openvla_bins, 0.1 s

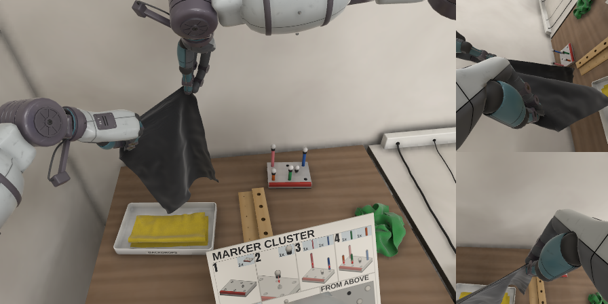R -93 -165 786, -22 72 66, 31 -59 75, 0, tips 19 47 154, 26 62 154, 6 59 154. L -245 -25 780, -14 21 97, -91 36 -21, 0, tips 20 -49 154, 33 -61 155, 7 -62 154. Base. Camera 931, -6 -74 -66

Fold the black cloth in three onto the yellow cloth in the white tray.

126 135 128 127 121 123 0 128 128 128 128 128 128 128 128 128 121 129 127 126 131 130 0 128 128 128 128 128 128 128 128 128 128 128 128
